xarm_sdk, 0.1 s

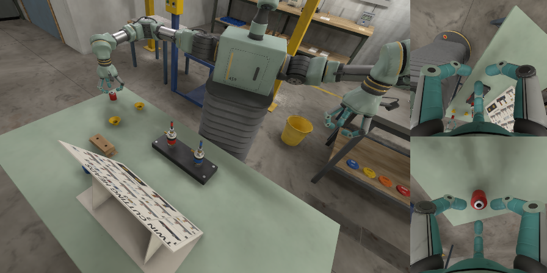R 181 -660 55, 0 0 -100, 36 -93 0, 47, tips 0 -32 133, 27 15 133, -27 16 133. L 344 348 315, 0 -1 -100, 76 65 0, 29, tips 0 22 133, 19 -11 132, -20 -11 132. Base. Camera 924 16 685, -70 -11 -71, -29 95 13
right.set_servo_cartesian([180.9, -660.4, 55.4, 179.7, 0.1, 21.2])
right.set_gripper_position(281)
right.move_thumb(0.0, -31.7, 132.9)
right.move_index(27.3, 15.4, 132.9)
right.move_middle(-27.3, 15.6, 132.8)
left.set_servo_cartesian([343.9, 347.9, 315.3, -179.7, 0.2, 130.5])
left.set_gripper_position(173)
left.move_thumb(0.0, 22.3, 132.7)
left.move_index(19.4, -11.1, 132.3)
left.move_middle(-19.7, -11.3, 132.1)
base.move(0.0, 0.0, 0.0)

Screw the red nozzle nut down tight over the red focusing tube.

right.set_servo_cartesian([182.5, -658.9, 34.0, 179.8, 0.1, 21.2])
right.set_gripper_position(282)
right.move_index(27.5, 15.6, 133.0)
right.move_middle(-27.4, 15.8, 132.9)
left.set_servo_cartesian([343.8, 347.8, 315.3, -179.7, 0.2, 130.5])
left.set_gripper_position(172)
left.move_thumb(0.0, 22.2, 132.7)
left.move_index(19.5, -11.2, 132.3)
left.move_middle(-19.9, -10.8, 132.2)
